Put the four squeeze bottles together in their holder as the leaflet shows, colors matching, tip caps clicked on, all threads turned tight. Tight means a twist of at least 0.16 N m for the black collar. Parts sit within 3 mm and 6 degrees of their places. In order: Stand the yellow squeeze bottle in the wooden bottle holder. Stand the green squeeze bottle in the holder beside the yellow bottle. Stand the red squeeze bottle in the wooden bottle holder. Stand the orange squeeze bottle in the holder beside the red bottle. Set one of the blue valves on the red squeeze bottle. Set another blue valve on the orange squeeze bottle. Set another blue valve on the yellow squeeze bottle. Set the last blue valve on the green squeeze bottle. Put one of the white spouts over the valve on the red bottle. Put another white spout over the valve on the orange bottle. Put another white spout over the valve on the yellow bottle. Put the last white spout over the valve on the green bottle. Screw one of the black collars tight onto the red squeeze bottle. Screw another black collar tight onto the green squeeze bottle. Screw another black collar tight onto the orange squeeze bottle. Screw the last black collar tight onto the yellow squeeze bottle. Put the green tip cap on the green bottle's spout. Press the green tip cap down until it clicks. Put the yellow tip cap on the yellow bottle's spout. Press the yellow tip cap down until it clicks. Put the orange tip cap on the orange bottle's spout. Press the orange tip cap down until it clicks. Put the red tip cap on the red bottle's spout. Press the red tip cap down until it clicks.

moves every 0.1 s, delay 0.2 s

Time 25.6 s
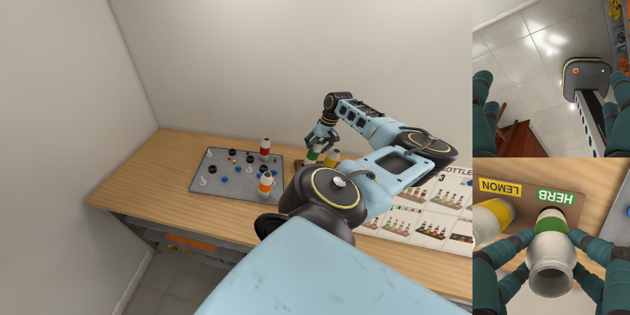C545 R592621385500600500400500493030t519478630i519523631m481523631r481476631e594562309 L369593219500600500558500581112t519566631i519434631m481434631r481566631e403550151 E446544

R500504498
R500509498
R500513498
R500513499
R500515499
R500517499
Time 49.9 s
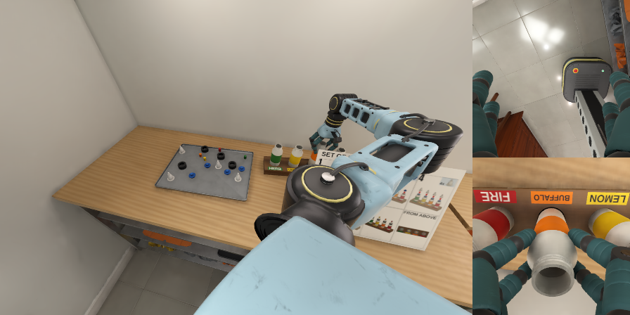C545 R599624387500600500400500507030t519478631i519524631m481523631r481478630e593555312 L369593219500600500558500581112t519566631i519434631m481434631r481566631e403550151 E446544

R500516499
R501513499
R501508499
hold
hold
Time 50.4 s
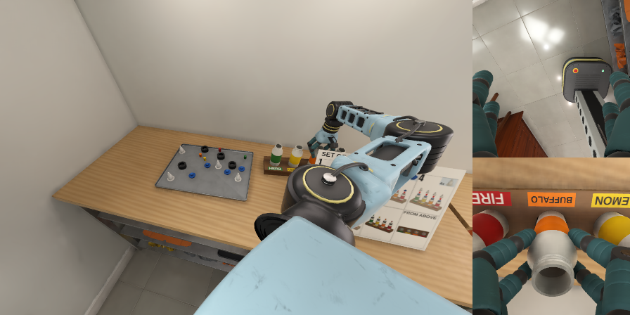C545 R599631387500600500400500507030t519478631i519524631m481523631r481478630e592557313 L369593219500600500558500581112t519566631i519434631m481434631r481566631e403550151 E446544

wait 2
Rt500508498i500487496m500487496r500511497
Rt500503499i500496499m500496499r500504499
Rt500499500i500501500m500501500r500499500
R500498499t500497500i500503500m500503500r500497500
R500491499t500495500i500505500m500505500r500495500
R499481499t500489500i500510500m500510500r500489500
R497466500
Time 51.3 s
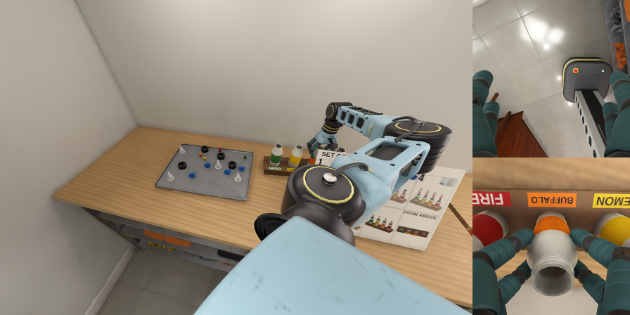C545 R599630387500600500400500507036t519475631i519527631m481527631r481475631e592557313 L369593219500600500558500581112t519566631i519434631m481434631r481566631e403550151 E446544

R491455501t500494500i500505500m500505500r500494500
R477453506500501500500i500501500
R462459511500502500500
R448472515500503500500
R441483517500504500500
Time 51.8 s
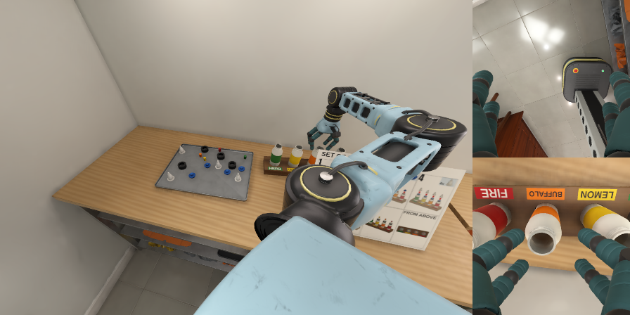C545 R592614389500600500400500509052t519466631i519534631m481534631r481467631e592552313 L369593219500600500558500581112t519566631i519434631m481434631r481566631e403550152 E446544

R437493518500504500500
R436498516500504501500
R435502513500503501500e482506524
R435505508500503501500e482509523
R435507504500503501500
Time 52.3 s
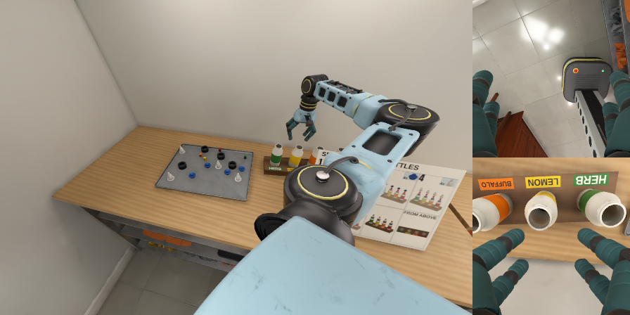C545 R566610396501600500401501514052t519466631i519534631m481534631r481467631e586552322 L369593219500600500558500581112t519566631i519434631m481434631r481566631e403550151 E446544

R435510499500504500500
R436512495501504500500
R436515491501504500500
R438518487500503501500
R439521485500503501500
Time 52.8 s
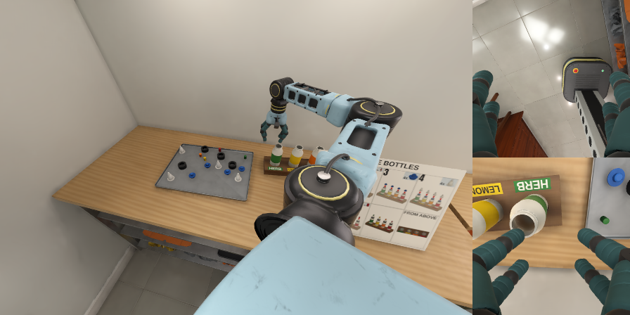C545 R539615397501600500402501520052t519466631i519534631m481534631r481467631e578555331 L370593219500600500558500581112t519566631i519434631m481434631r481566631e403550151 E446544

R443527485500503501500
R447533486500503501500
R457540488
R469544491500502501500
R483539494
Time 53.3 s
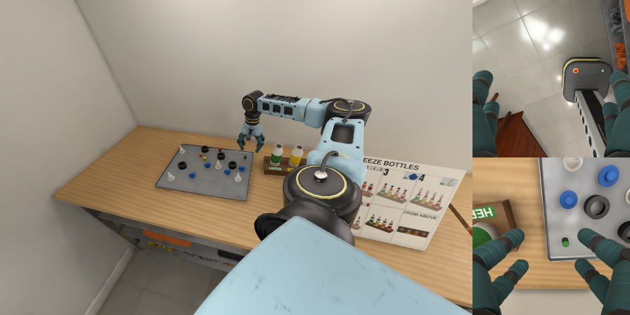C545 R515628391501600500403501524052t519466631i519534631m481534631r481467631e568558339 L370593219500600500558500581112t519566631i519434631m481434631r481566631e403550151 E446544

R493531496
R499518498
hold
hold
hold
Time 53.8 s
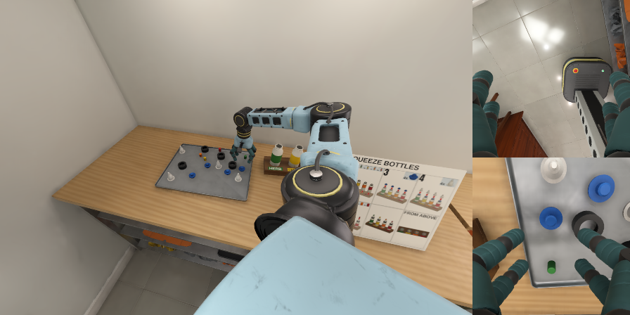C545 R510640390500600500403500525052t519466631i519534631m481534631r481467631e564560341 L370593219500600500558500581112t519566631i519434631m481434631r481566631e403550151 E446544

hold
R501503499t500512500i500488500m500488500r500511501
R501507500
R501510500t500512500i500488500m500488500r500511500
R501511500t500503499i500494499m500494499
R501511499t500502500i500497500m500497500
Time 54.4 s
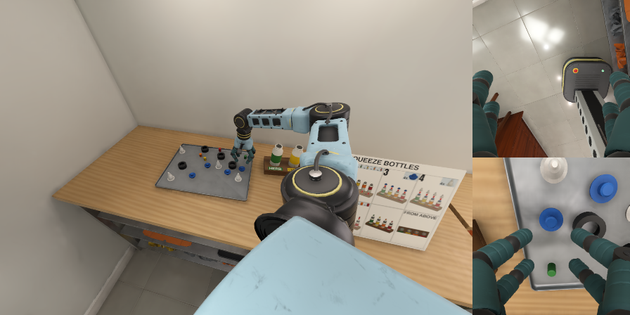C545 R510642390500600500403500525031t519477631i519524631m481524631r481476631e563561341 L370593219500600500558500581112t519566631i519434631m481434631r481566631e403550151 E446544

R501511499t500504499i500495498m500494498r500506498
R501511499t500499500i500500501m500499500r500501500
R501511499t500503499i500493498m500493498r500507498
R501512499t500499501i500501501m500501501r500499501
R500512499
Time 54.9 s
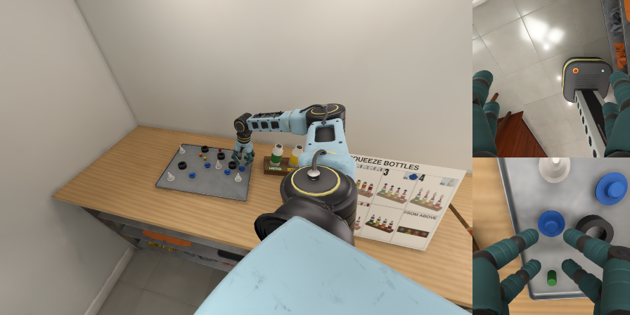C545 R511647390500600500403500525024t519479630i519520631m481519630r481481630e562562342 L370593219500600500558500581112t519566631i519434631m481434631r481566631e403550151 E446544

R500511499m500503501
R500510499
hold
R501503499m500501500r500499500
hold
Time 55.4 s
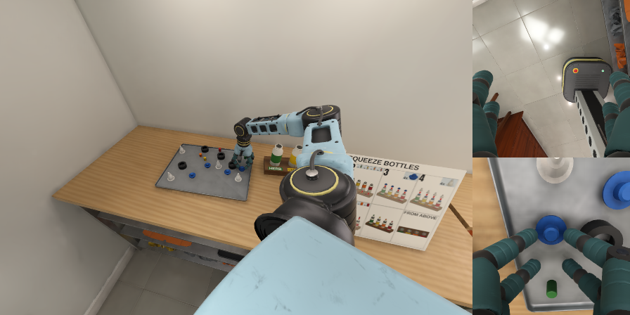C545 R510652390500600500403500525025t519479631i519520631m481520631r481480631e560564342 L370593219500600500558500581112t519566631i519434631m481434631r481566631e403550151 E446544

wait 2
Rt500506500i500495500m500495500r500505500
hold
Rt500506500i500495500m500495500r500505500
Rt500506500i500494500m500495500r500505500
Rt500506500i500495500m500495500r500505500
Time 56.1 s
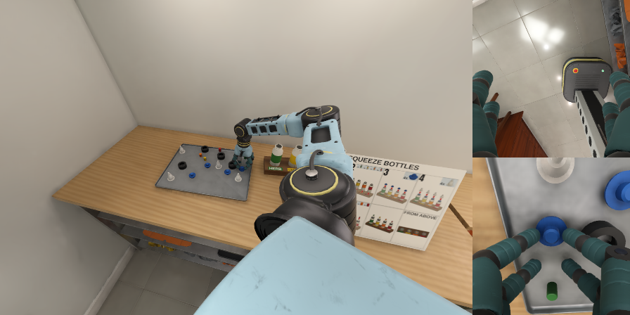C545 R511652390500600500403500525018t519484631i519517631m481517631r481483631e560564342 L370593219500600500558500581112t519566631i519434631m481434631r481566631e403550151 E446544

Rt500501499i500499499m500495500r500505500
Ri500499499m500495500r500505500
Rm500495500r500505500
Rm500495500r500505500
Rm500495500r500505500
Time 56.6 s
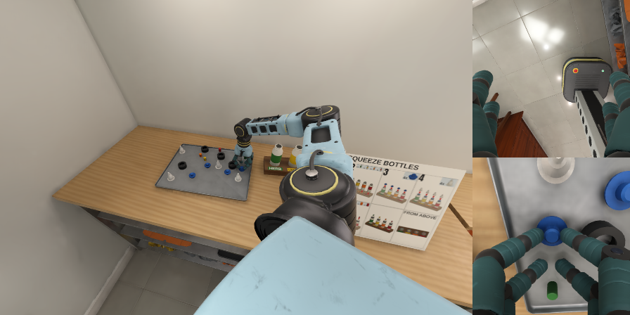C545 R510652390500600500403500525015t519485631i519516631m481511631r481490631e560564343 L370593219500600500558500581112t519566631i519434631m481434631r481566631e403550151 E446544

Ri500497499m500498499r500502499
Rt500505498i500491497m500494497r500506497
Rt500509497i500486495m500489494r500511494
Rt500510496i500484494m500487493r500513493
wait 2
R501495499
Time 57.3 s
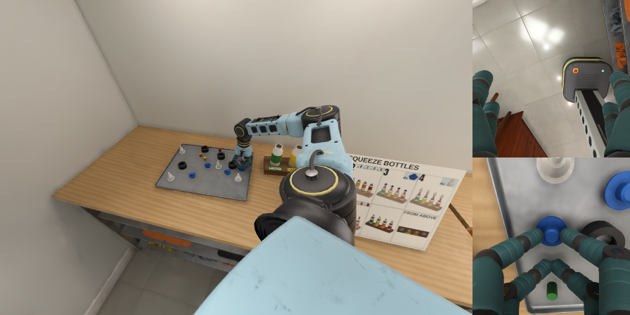C545 R511652390500600500403500525015t519485631i519516631m481506630r481494630e560564342 L370593219500600500558500581112t519566631i519434631m481434631r481566631e403550151 E446544

R501487499
R501473499
R503457499
R507445499
R513439499500499500500
R522439499
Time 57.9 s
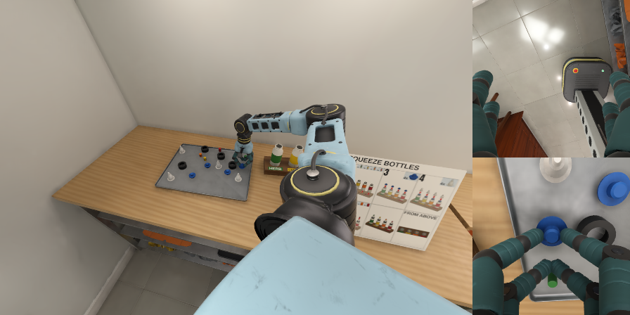C545 R511642390500600500403500525015t519485631i519516631m481506630r481494630e565560340 L370593219500600500558500581112t519566631i519434631m481434631r481566631e403550151 E446544

R532442499500498500500
R543451498e529491481
R553461498500498500500
R560473498499497500500
R565483498499497500500
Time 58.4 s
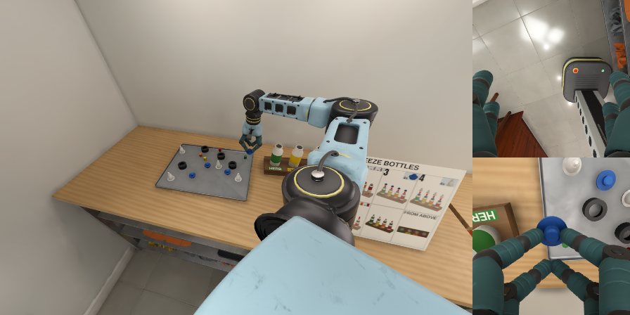C545 R523618390500600501403500523015t519485631i519516631m481506630r481494630e577555333 L370593219500600500558500581112t519566631i519434631m481434631r481566631e403550151 E446544

R567489499499497499500
R568492499500497499500
R568493499500497499500e519498476
R568494498500497500500
R568494498500497500500
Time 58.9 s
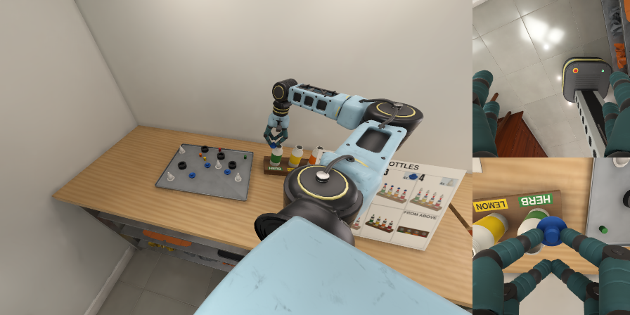C545 R550612390500600500402500519015t519485631i519516631m481506630r481494630e587552321 L369593219500600500558500581112t519566631i519434631m481434631r481566631e403550151 E446544

R568493498500497500500
R568493498500497499500
R568493498500497499500
R567493498500497499500
R568493498500497499500
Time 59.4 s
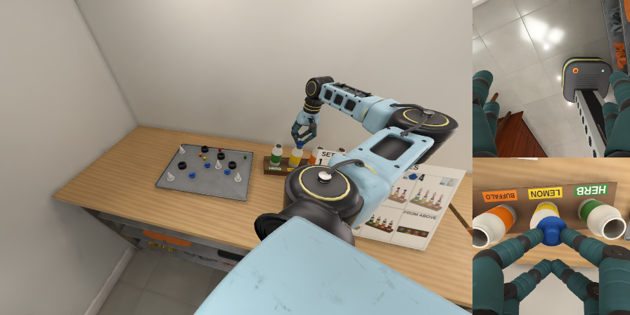C545 R579609390499600500401499514015t519485631i519516631m481506630r481494630e591551314 L369593219500600500558500581112t519566631i519434631m481434631r481566631e403550151 E446544

R568494498500497499500
R568495499501497499500
R565499499
R560507499501498499500
R546515499500498499500
